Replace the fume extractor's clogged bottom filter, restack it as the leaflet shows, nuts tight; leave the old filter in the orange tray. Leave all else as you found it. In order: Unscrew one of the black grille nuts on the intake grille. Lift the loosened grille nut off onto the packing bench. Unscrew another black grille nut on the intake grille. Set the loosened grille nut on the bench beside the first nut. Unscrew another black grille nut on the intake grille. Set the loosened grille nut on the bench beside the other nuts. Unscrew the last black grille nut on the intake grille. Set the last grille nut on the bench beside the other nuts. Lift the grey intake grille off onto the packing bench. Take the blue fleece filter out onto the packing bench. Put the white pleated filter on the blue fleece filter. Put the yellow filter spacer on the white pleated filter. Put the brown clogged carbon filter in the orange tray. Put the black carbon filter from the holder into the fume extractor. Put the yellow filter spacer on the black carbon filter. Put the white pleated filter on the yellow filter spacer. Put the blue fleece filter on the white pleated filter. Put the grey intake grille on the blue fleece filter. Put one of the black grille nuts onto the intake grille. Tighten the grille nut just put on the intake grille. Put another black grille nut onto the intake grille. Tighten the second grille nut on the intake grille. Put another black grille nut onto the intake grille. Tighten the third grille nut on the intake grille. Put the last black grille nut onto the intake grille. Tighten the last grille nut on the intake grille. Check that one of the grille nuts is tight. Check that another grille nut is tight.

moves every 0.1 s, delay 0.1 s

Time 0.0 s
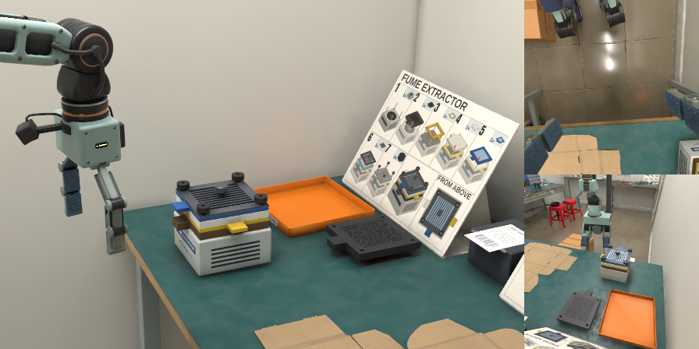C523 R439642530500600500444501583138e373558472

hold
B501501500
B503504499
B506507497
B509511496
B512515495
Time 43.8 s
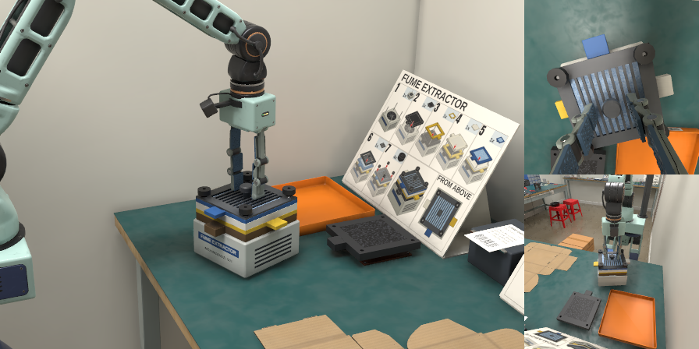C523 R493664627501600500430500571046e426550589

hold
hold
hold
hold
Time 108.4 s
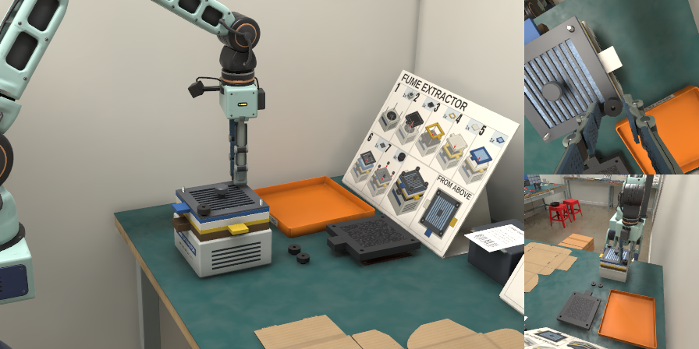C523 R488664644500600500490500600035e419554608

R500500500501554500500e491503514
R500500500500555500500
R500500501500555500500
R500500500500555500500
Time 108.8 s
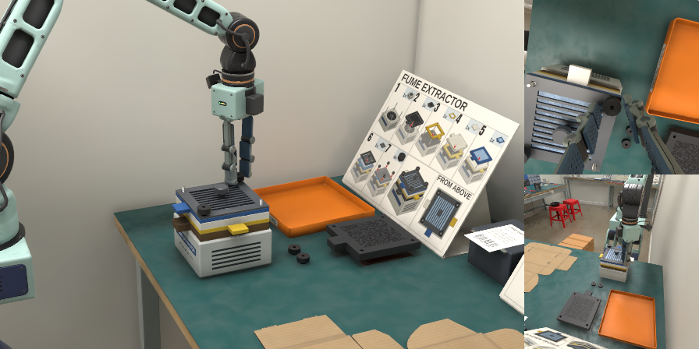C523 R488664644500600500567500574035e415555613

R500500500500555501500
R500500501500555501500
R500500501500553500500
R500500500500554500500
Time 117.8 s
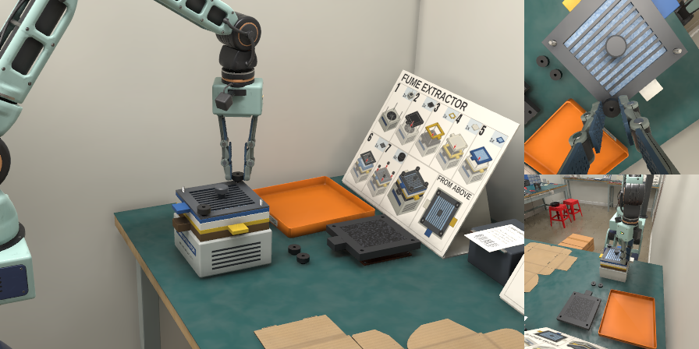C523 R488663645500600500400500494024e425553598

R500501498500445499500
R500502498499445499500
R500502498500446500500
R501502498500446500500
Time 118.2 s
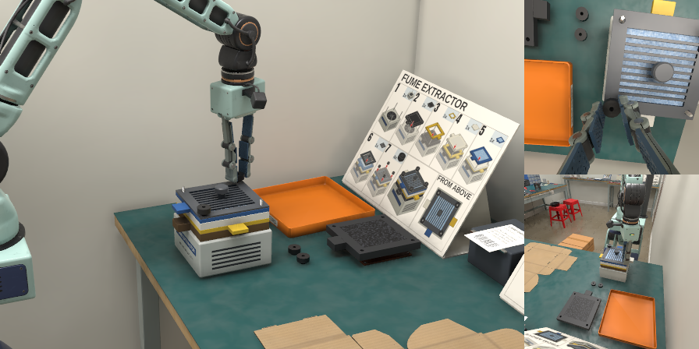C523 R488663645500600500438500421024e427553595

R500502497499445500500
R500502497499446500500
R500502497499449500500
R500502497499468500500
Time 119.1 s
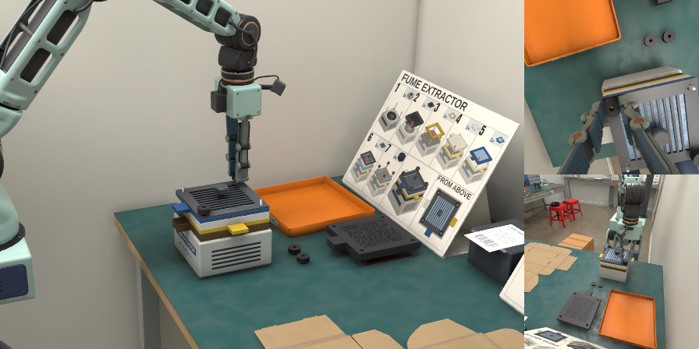C523 R488663645500600501544501410024e432554588

hold
hold
R500501498499524500511
R500502497499547500500
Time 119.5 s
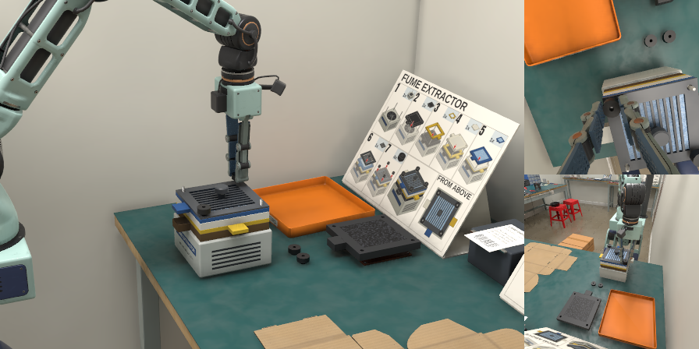C523 R488663645500600501540501408024e432554588

R501502498499555500500
R500500500500555500500
R500499501500554500500
R500499500500554500500
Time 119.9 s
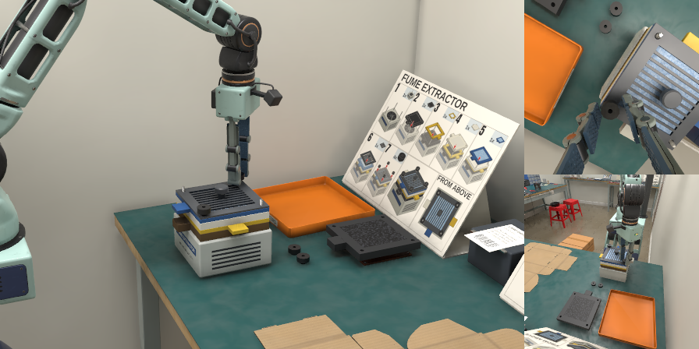C523 R488663644500600500459500409035e429553592

R500500500500555500500
R499500500500555500500
R500500500500554500500
R500500501500555500500
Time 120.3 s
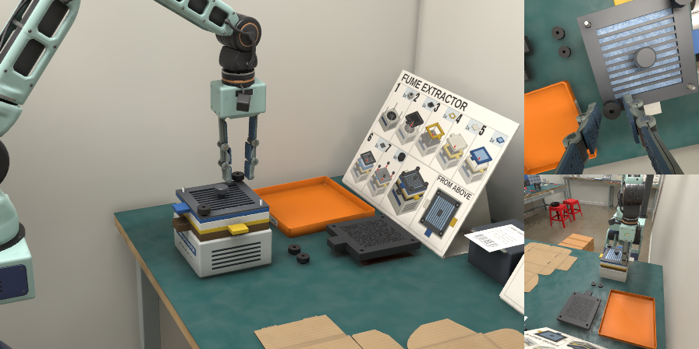C523 R488663644500600500405500470035e426553596

R500500501500555500500
R500500500500555500500
R500500500500554500500e491501513
R500500500500555500500
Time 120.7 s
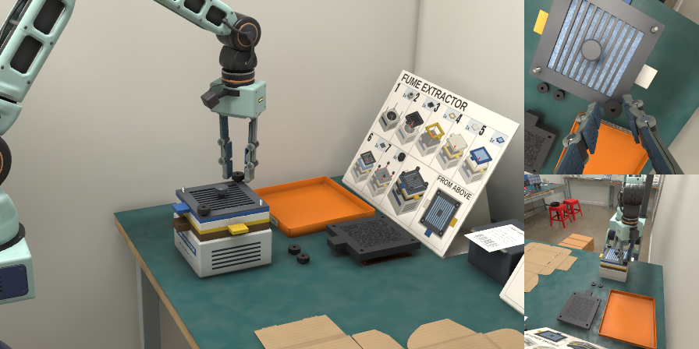C523 R489663644500600500414500551035e423553601

R500500501500554500500
R500500500500555500500
R500500500500555500500
R499500500500555500500
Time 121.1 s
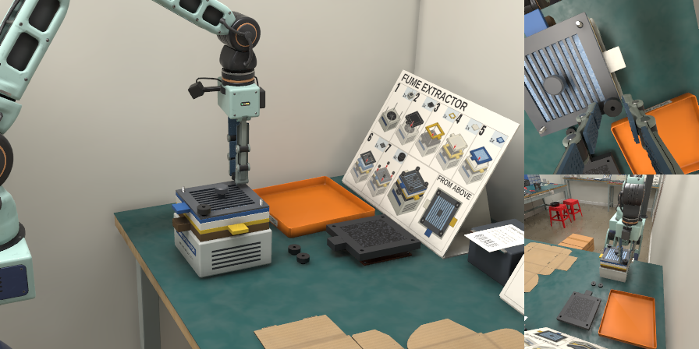C523 R488663644500600500480500598035e420553606

R500500500500554500500
R500500500500554500500
R500500501501555500500
R500500501501554500500
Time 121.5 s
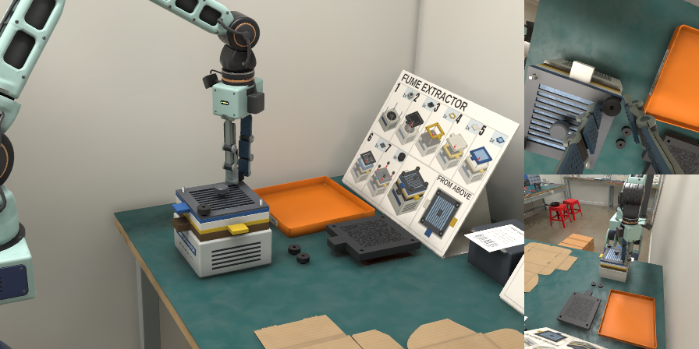C523 R488663644500600500559500581035e417554610

R500500500500555500500e491505515
R500500500500547501481
R500500500500508500500
R501500499500467500500
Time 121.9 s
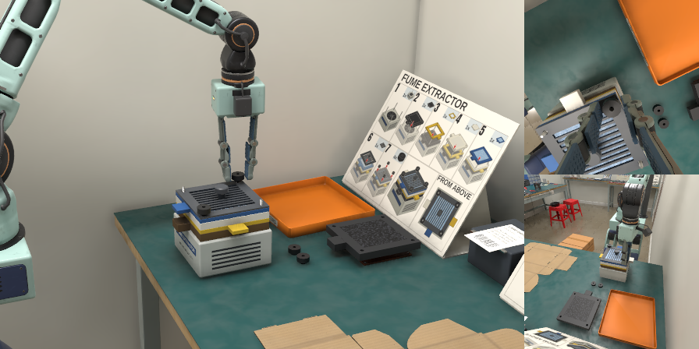C523 R488663644500600500597500523027e413556616

R500500499500447500500
R500500499500444499500
R500500499500446499492
R500500499500445500500
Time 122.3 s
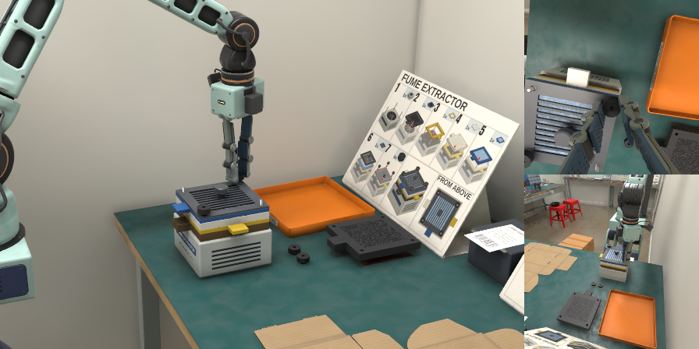C523 R488663644500600500554500584023e416555611

R500500499500445500500
R500500499500445500500
R500500499500444500500
R500500498500445500500
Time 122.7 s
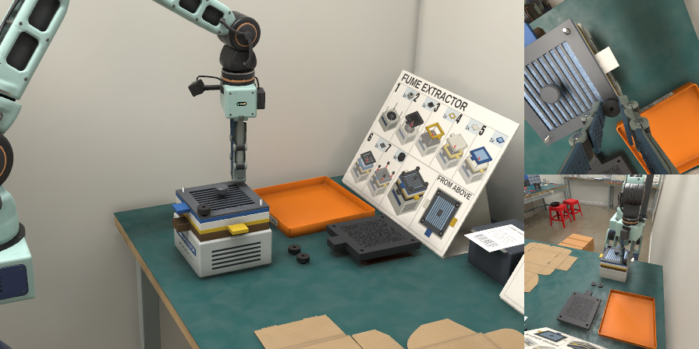C523 R488663645500600500474499597023e420553606

R500500498500445500500
R500500498500446499500
R500501498500445499500e504499493
R500501498499446500500
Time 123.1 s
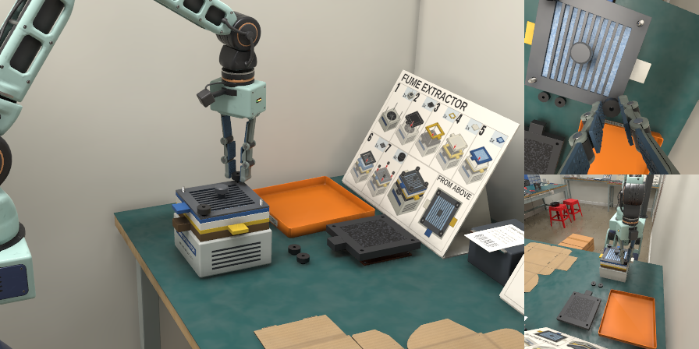C523 R488663645500600501410500544023e423553601

R500501498499446500500
R501501497500446500500
R501501497500446500500
R500501498499445499500
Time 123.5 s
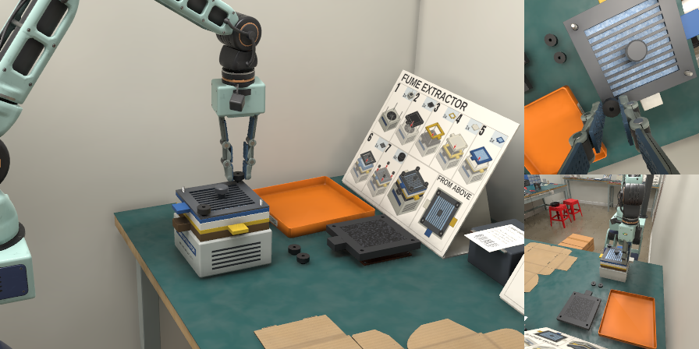C523 R488663645500600501407500464023e426553598

R501501498499444499500
R501500498500445500500
R501500497500446500500
R501500498499445500500
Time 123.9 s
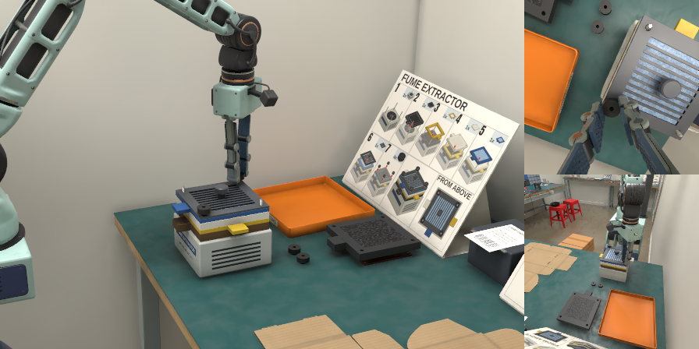C523 R488663645500600501465501406023e429553593

R501500498499446500500
R501499498500449500500
R501497497500469500500
R501496498500489500500
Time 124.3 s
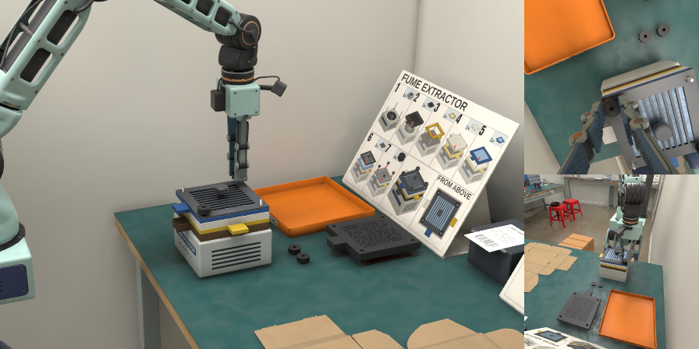C523 R488662645500600501540501408023e432554588

R501497498
hold
hold
hold
R500496498
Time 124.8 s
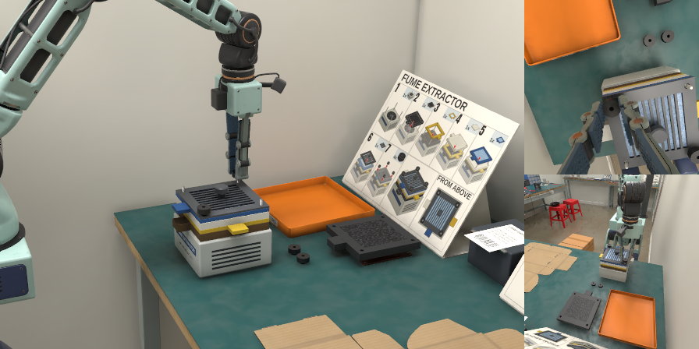C523 R488662645500600501544501410023e432554587

R502492497
R509489491500503500500
R518489484500507500500
R529495474500519500500
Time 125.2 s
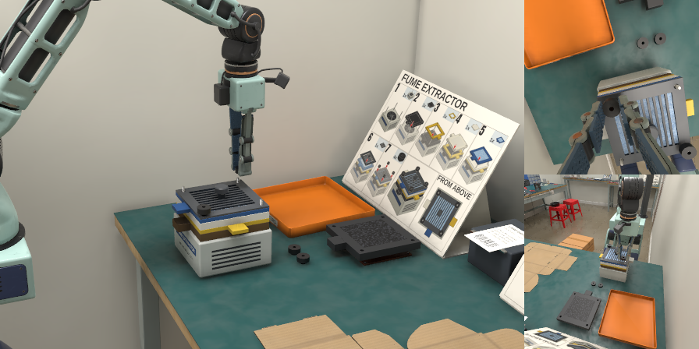C523 R491658641500600500541500409023e432553586

R536504467500531500500
R539509464500537500500
R539511464500537500500
R538514465500537500500
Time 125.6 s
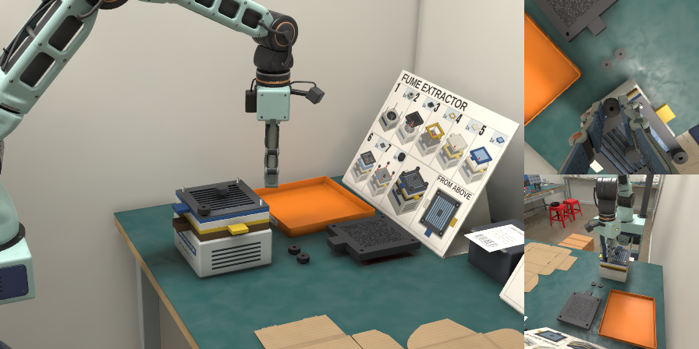C523 R507660627500600500495500400023e437556584

R537519467500537499500e518517502
R533529471499538499500e519519505
R524538479499536499500e519521506
R515548487499537499500
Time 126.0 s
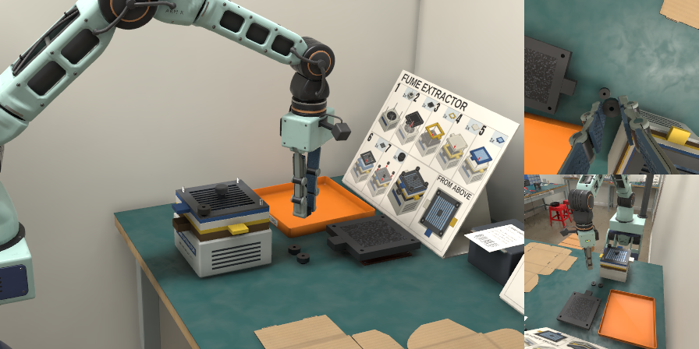C523 R522670613499600500441500419023e446564584

R507551495500535499500
R502546499500528499500
R500538500500519499500
R500525500500510499500
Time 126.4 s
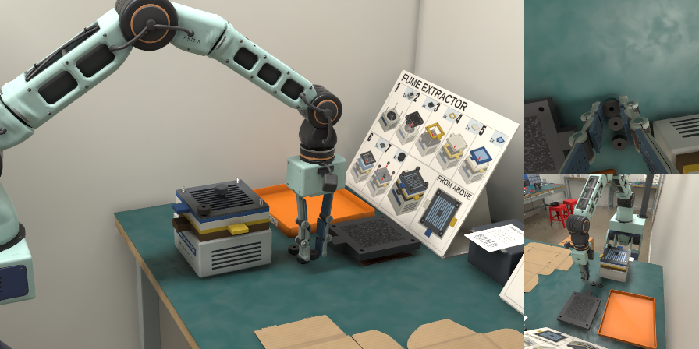C523 R525691611499600500411500455023e453574588

R499513500
R499505500
hold
hold
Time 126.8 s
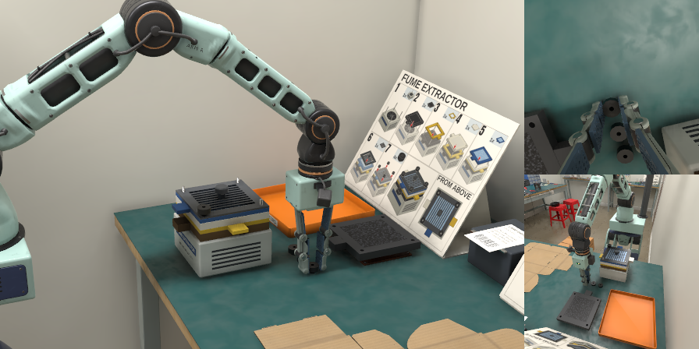C523 R525696611500600500408500460023e455577589

R500500500500500500500
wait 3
R500500500500500500523
hold
hold
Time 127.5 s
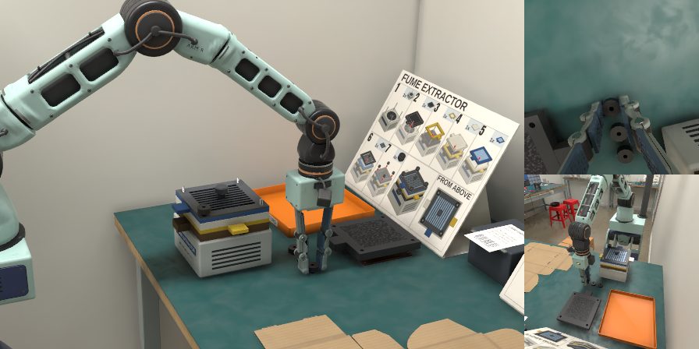C523 R525696611500600500408500460029e455577589

hold
hold
hold
R500498500
R500491500
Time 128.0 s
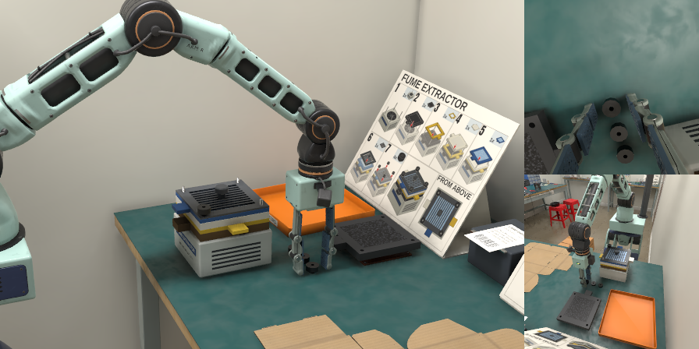C523 R525696611500600500408500460046e455577589

R500483501500505500500
R500476501500519500500
R499472500500534500500
R499471500500545500500
